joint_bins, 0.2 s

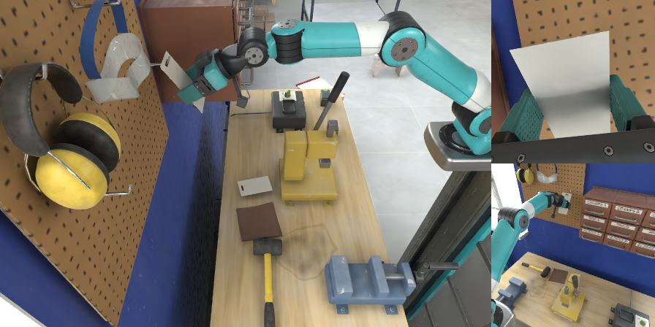R joints -3 47 50 3 23 1, 985 -71 630, 86 0 -51, 0 100 0, 73. Torso joints 980. Camera 813 630 1090, 4 -69 -72, -100 -2 -4

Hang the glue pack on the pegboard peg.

128 131 139 129 91 128 191 128
